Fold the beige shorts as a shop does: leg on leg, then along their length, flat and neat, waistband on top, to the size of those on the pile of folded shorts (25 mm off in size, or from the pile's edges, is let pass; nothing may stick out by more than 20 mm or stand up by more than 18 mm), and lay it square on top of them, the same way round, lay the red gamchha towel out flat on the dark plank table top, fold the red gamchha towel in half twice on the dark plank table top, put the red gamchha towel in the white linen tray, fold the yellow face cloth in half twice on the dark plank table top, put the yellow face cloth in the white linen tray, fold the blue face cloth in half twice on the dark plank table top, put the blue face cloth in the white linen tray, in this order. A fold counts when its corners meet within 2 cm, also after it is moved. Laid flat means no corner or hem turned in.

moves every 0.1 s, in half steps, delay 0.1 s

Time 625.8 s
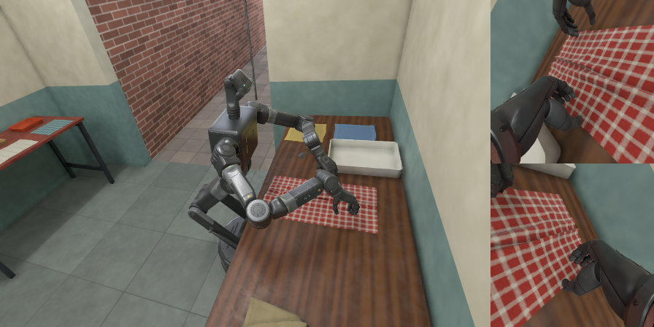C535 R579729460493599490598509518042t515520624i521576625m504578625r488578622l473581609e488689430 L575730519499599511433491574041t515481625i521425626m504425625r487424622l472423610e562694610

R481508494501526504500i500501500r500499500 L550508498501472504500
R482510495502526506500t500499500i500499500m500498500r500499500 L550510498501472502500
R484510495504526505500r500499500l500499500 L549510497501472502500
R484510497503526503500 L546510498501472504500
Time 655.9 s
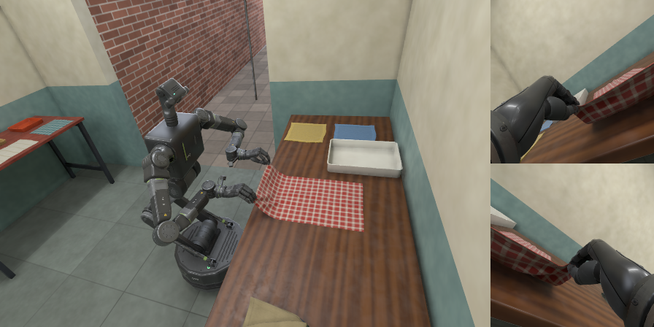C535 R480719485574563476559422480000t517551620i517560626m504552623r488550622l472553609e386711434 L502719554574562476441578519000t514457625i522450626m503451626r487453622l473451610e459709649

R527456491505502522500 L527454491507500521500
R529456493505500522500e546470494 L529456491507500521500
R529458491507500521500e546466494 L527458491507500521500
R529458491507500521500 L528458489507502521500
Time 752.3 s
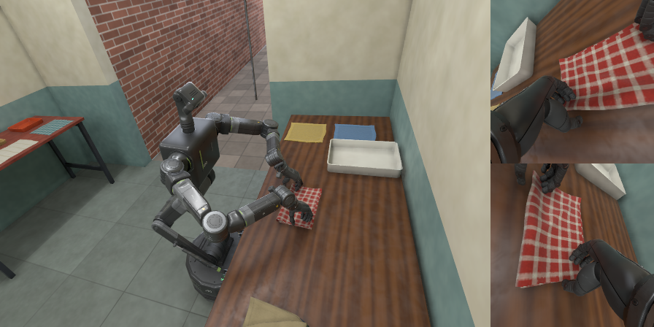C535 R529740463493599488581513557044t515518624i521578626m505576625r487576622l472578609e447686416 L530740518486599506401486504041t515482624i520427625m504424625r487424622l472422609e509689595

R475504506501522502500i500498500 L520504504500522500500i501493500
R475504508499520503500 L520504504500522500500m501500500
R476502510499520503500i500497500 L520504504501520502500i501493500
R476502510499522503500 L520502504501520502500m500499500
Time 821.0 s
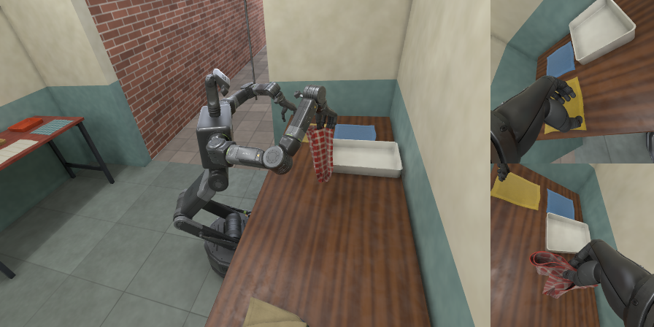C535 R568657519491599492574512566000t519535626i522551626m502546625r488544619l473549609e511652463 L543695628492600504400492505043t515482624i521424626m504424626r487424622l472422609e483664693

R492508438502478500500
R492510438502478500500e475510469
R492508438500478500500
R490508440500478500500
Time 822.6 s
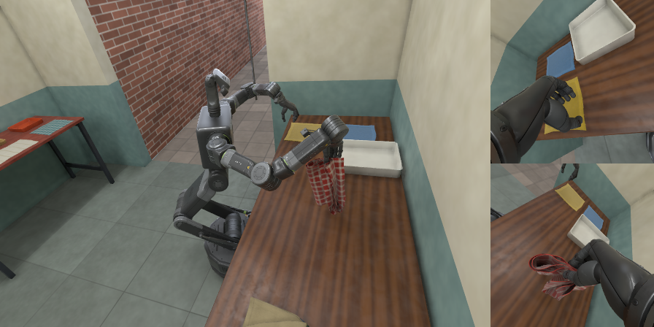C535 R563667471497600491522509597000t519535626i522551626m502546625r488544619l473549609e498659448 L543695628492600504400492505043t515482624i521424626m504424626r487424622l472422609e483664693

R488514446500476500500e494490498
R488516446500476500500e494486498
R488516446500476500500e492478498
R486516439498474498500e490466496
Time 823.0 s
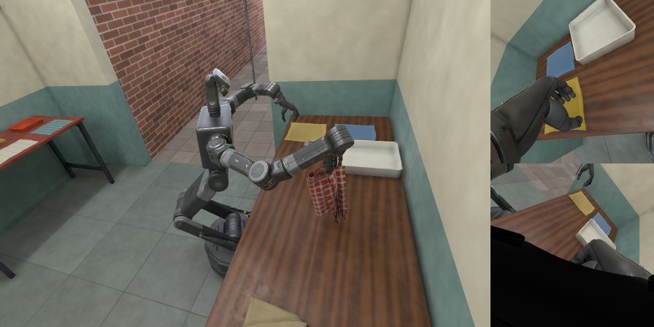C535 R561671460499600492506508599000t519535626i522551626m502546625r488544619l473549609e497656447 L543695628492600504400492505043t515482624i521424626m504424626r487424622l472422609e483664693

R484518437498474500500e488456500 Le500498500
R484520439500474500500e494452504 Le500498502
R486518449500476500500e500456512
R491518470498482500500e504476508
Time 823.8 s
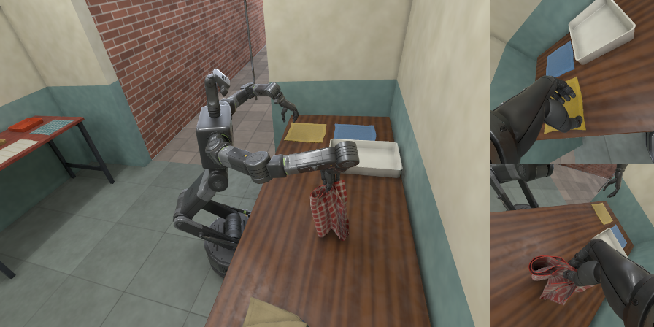C535 R558680449502599488481512597000t519535626i522551626m502546625r488544619l473549609e494646447 L543695627492600504400491505043t515482624i521424626m504424626r487424622l472422609e483664693

R503522568490496498500
R504526562492496498500
R506528558494496498500
R506532554496496498500e506504502
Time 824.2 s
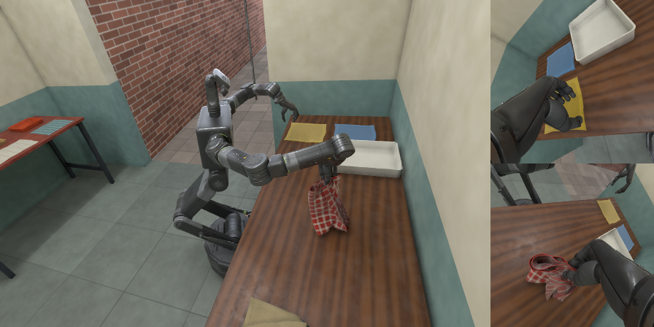C535 R560684461504598482478519596000t519535626i522551626m502546625r488544619l473549609e493647446 L543694628492600504400492505043t515482624i521424626m504424626r487424622l472422609e483664693

R504534552496496498500e504502502
R502536550496494498500
R502540548496494498500
R504542544496496500500
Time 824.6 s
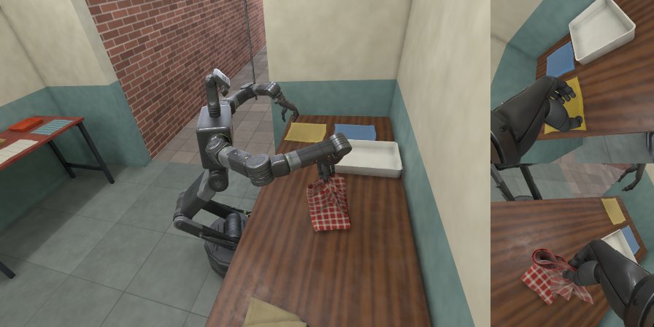C535 R561692471506598479475522594000t520535626i522551626m502546625r488544619l473549609e494648446 L543695628492600504400492505043t515482624i521424626m504424626r487424622l472422609e483664693

R504544544496496500500
R504544544498494498500
R502544546500494498500
R504540546502492500500
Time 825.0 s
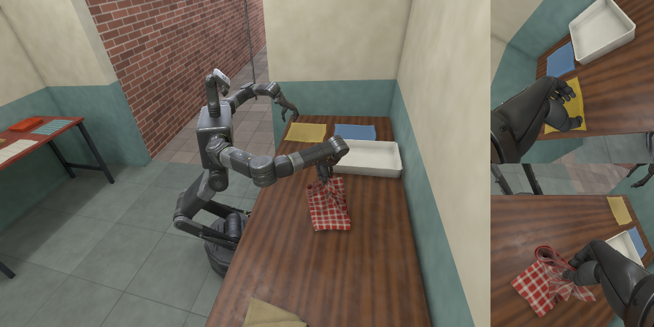C535 R562701480507597477472524593000t520536626i522551626m503546625r488544619l473549609e496651448 L543695628492600504400492505043t515482624i521424626m504424626r487424622l472422609e483664693

R504538546502492500500
R504538546502492500500e521510517
R504536546504492500500e519508517
R502530540504492502500
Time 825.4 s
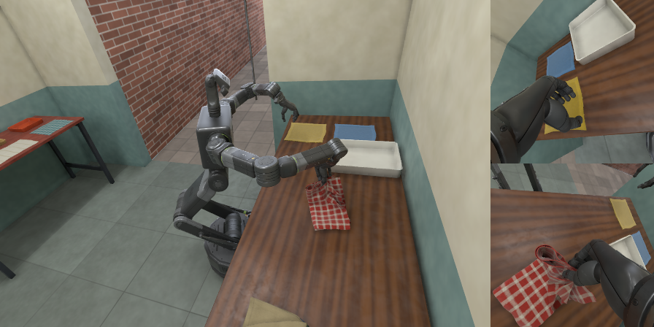C535 R563709489508597478467523591000t520536626i522551626m503546625r488544619l473549609e500654450 L543694628492600504400492505043t515482624i521424626m504424626r487424622l472422609e483664693

R501524528504494502500
R499510514502496500500
R500502506
hold
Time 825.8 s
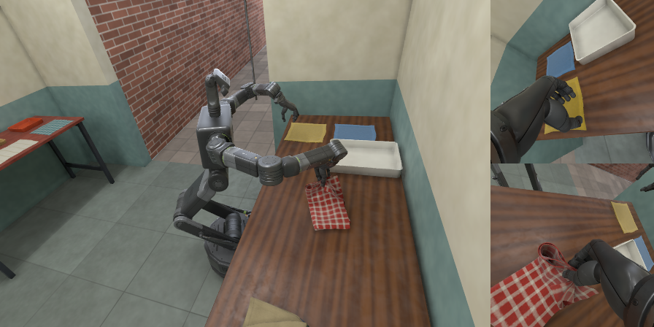C535 R564714494507598480463521591000t520536626i522551626m503546625r488544619l473549609e503655453 L543695628492600504400492505043t515482624i521424626m504424626r487424622l472422609e483664693

hold
hold
hold
hold
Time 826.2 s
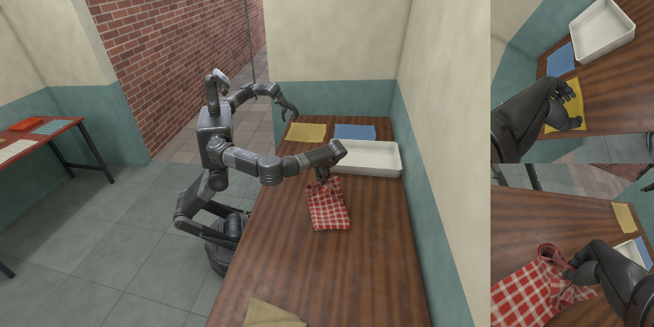C535 R564713494508598480463521591000t520536626i522551626m503546625r488544619l473549609e503655453 L543695628492600504400492505043t515482624i521424626m504424626r487424622l472422609e483664693

hold
hold
hold
hold
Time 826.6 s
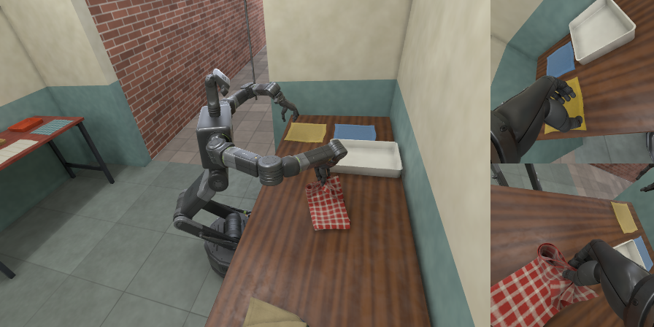C535 R564713494508598480463521591000t520536626i522551626m503546625r488544619l473549609e503655453 L543695628492600504400492505043t515482624i521424626m504424626r487424622l472422609e483664693

hold
hold
hold
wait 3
R498502506500496500500
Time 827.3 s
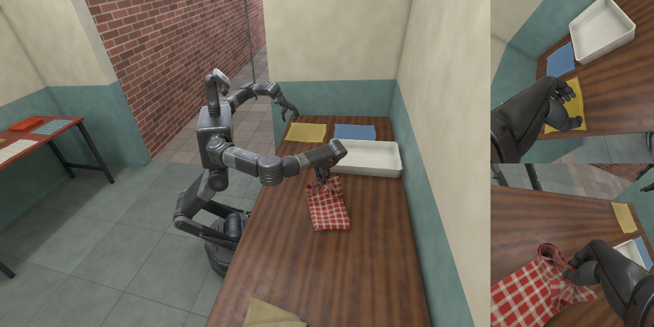C535 R564713494508598480463521591000t520536626i522551626m503546625r488544619l473549609e503655453 L543695628492600504400492505043t515482624i521424626m504424626r487424622l472422609e483664693

R500508510500492500500
R499516516500488498500
R501520518498486498500
R499522520498482498500
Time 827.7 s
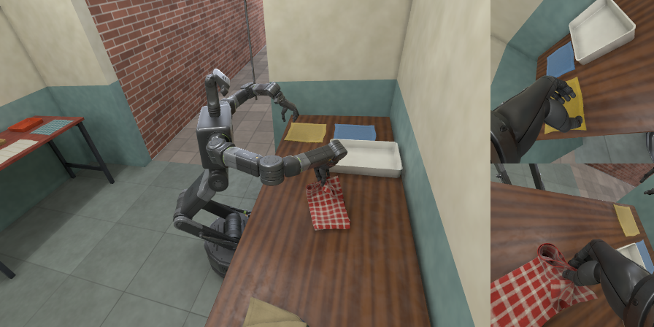C535 R565716496509598481458521588000t520536626i522551626m503546625r488544619l473549609e504656454 L543695628492600504400492505043t515482624i521424626m504424626r487424622l472422609e483664693

R499520520498482500500
R499520520500482498500
R501520520498482498500
R499518520498482498500
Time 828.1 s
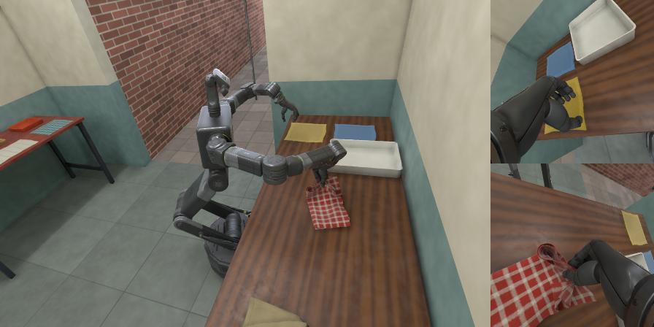C535 R565720500512597481448522582000t521536626i522551626m503546625r488544619l473549609e507658457 L543695628492600504400492505043t515482624i521424626m504424626r487424622l472422609e483664693

R499516520498482498500
R499516518500482498500i497477489e517502519
R501516518498482498500
R501516518498484498500
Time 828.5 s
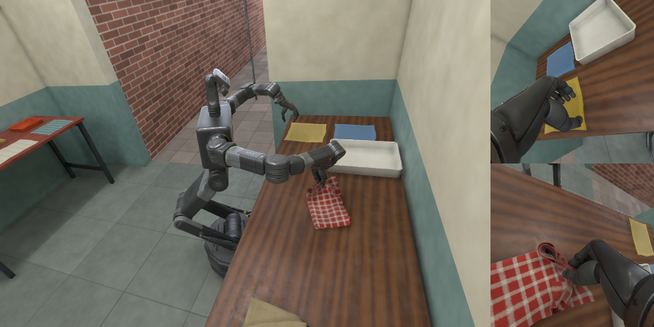C535 R565724504516597482438524575000t521536626i521552626m503546625r488544619l473549609e510659460 L543695628492600504400492505043t515482624i521424626m504424626r487424622l472422609e483664693

R499514518498484498500
R499514518500482500500
R499512518500482500500
R501512518498482498500
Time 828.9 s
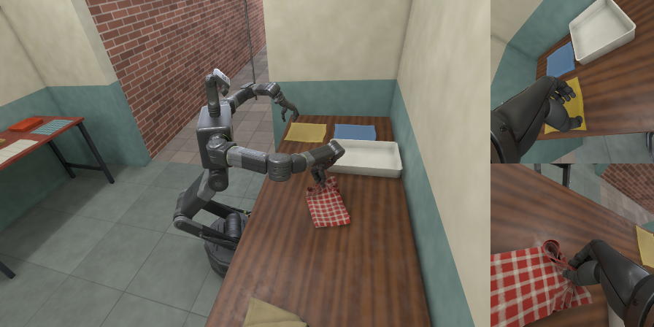C535 R566728508518597483430525567000t521536626i521552626m503546625r488544619l473549609e512660463 L543695628492600504400492505043t515482624i521424626m504424626r487424622l472422609e483664693

R501510516498482498500
R499510518498482498500
R499510516500484498500
R499508514500486498500
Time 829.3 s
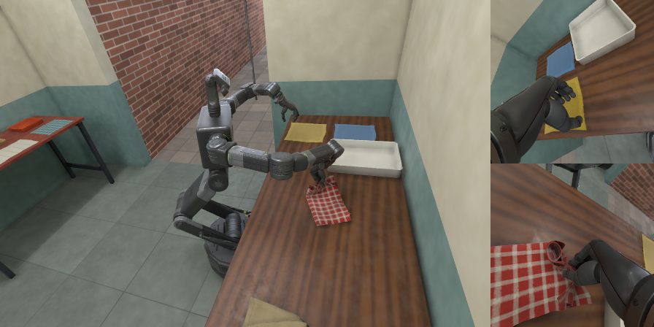C535 R567730511521596484423526558000t521536626i521552626m503546625r488544619l473549609e515662467 L543695628492600504400492505043t515482624i521424626m504424626r487424622l472422609e483664693

R500504510500490498500
R498500504498494498500
hold
R498498500
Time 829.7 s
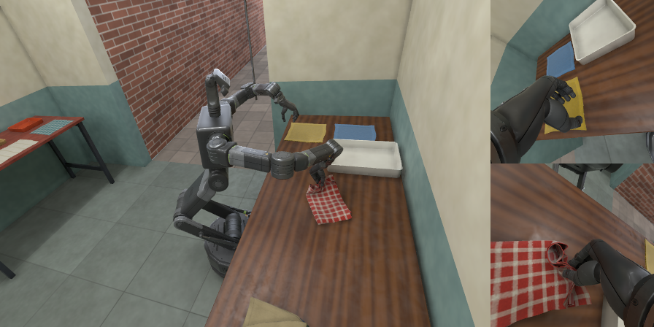C535 R567731513523596485420528553000t521537626i521552626m503546625r488544619l473549609e516662468 L543695628492600504400492505043t515482624i521424626m504424626r487424622l472422609e483664693

hold
hold
hold
R492498508500502500500
R485500517498506498500
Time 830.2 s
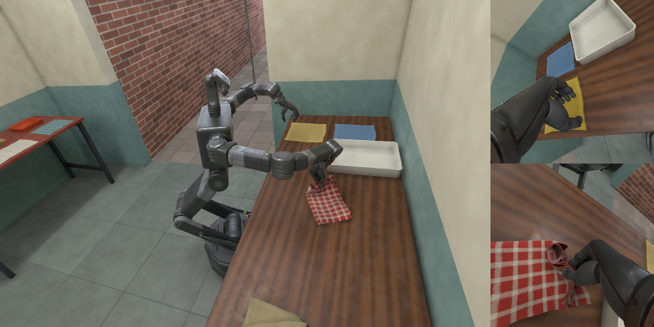C535 R567731513523596485420528553000t521537626i521552626m503546625r488544619l473549609e516662469 L543695628492600504400492505043t515482624i521424626m504424626r487424622l472422609e483664693

R477502527496512494500e498492496
R471502531494514492500e496486494
R465502533494512492500
R463502529496510494500
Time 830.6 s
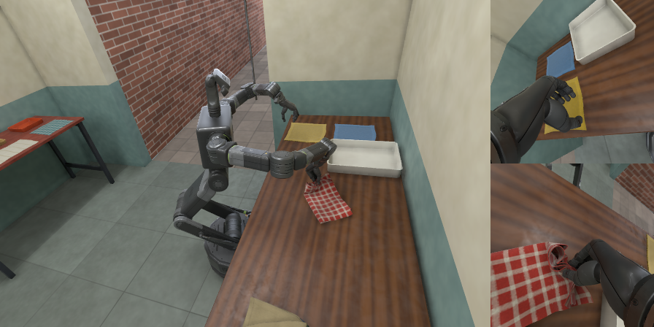C535 R562732518526595480425532558000t521537626i521552626m503546625r488544619l473549609e515661468 L543695628492600504400492505043t515482624i521424626m504424626r487424622l472422609e483664693

R461502525496506494500
R459504518496502494500
R455504514496498494500
R454504508496496494500
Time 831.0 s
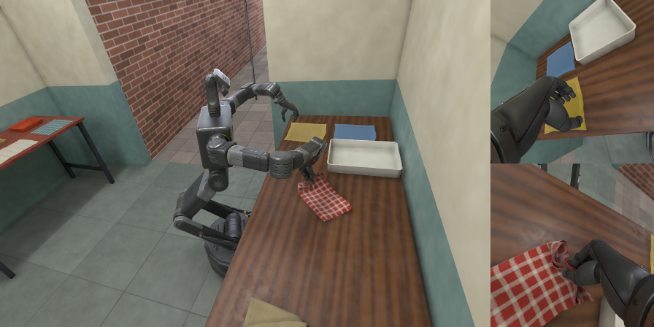C535 R555733523529593476428537559000t521536626i521552626m503546625r488544619l473549609e514660466 L543695628492600504400492505043t515482624i521424626m504424626r487424622l472422609e483664693

R452502506496492494500e490488488
R452502504496490494500
R452502500496490496500
R454504498496488496500
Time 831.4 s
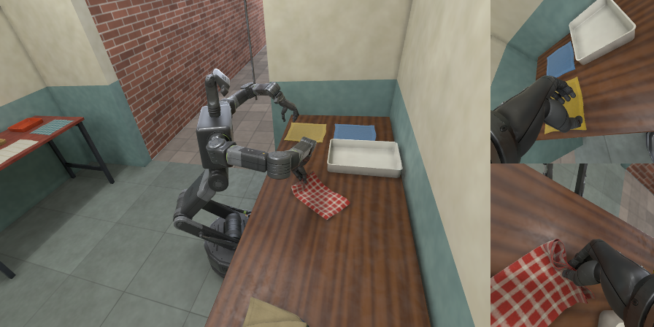C535 R546734524534591475427542554000t521536626i521552626m503546625r488544619l473549609e512658463 L543695628492600504400492505043t515482624i521424626m504424626r487424622l472422609e483664693

R456502494496486496500
R456502490498486498500
R455500484498486498500
R457500482498484498500
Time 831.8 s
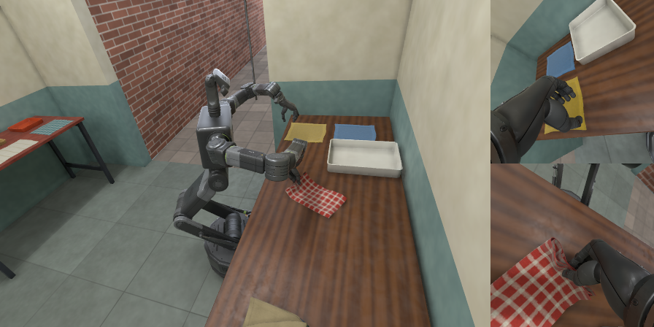C535 R538734523538589477424545546000t522536626i521552626m503546625r488544619l473549609e510658460 L543695628492600504400492505043t515482624i521424626m504424626r487424622l472422609e483664693

R463500483498486498500
R472500487500488498500
R484500491500494500500
hold
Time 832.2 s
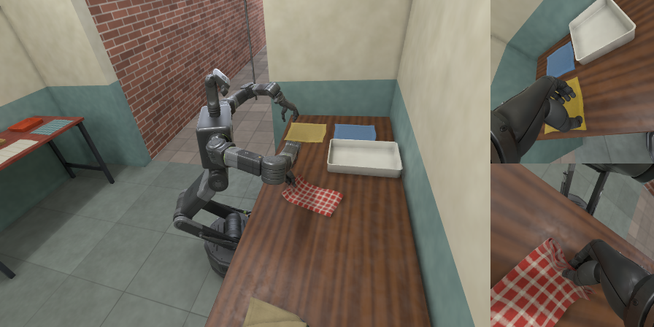C535 R531735520542589480420546539000t521537626i521552626m503546625r488544619l473549609e506658456 L543695628492600504400492505043t515482624i521424626m504424626r487424622l472422609e483664693

hold
hold
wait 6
R498498502502502500500
R496500502502504504500e502496502
